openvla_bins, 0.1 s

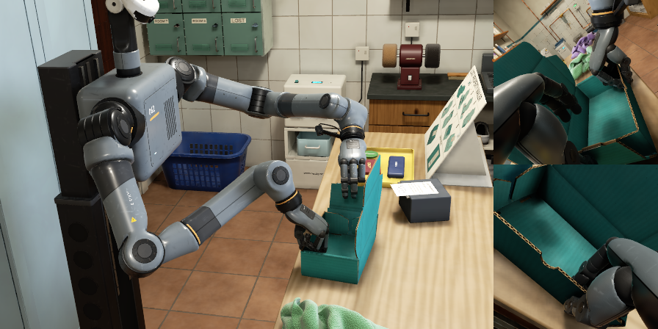R 153 214 1548, -7 90 42, 96 18 -22, 0, tips 16 38 123, 24 52 124, 6 50 122, -14 43 57. L 264 67 1645, 4 99 11, 10 -11 99, 58, tips 17 -9 124, 27 -83 125, 6 -83 125, -13 -40 67. Base. Camera 1688, -5 -92 -39

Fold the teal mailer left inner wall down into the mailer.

128 128 128 128 128 128 2 128 128 128 128 128 128 128 128 128 128 128 128 126 131 118 132 128 127 149 128 128 128 128 128 128 128 128 128 128 128 128 128 128 128
